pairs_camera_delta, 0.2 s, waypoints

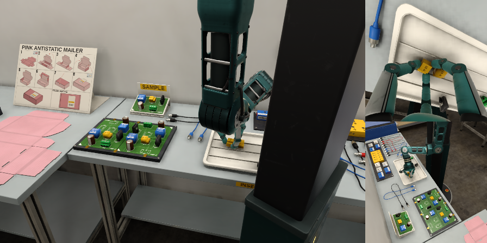R 177 72 917, 0 87 49, 93 18 -32, 26, tips 0 -21 152, 19 11 152, -18 10 152. Base. Camera 534, -1 -87 -49

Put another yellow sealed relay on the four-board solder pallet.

position x=+0 y=-10 z=-6 grip=-15 thumb thumb_x=+0 thumb_y=+7 thumb_z=-2 index index_x=-7 index_y=-4 index_z=-3 middle middle_x=+8 middle_y=-4 middle_z=-4 | base forward=+0 left=+0 turn_left=+0.0
